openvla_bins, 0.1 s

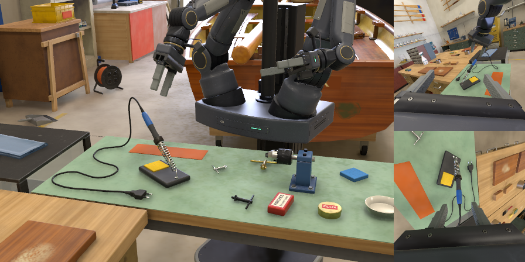R -109 -123 1367, -31 95 -10, -37 -21 -91, 53. L 218 -179 1343, -95 19 -25, -25 5 97, 110. Camera 596, -2 -94 -35

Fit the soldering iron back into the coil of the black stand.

done
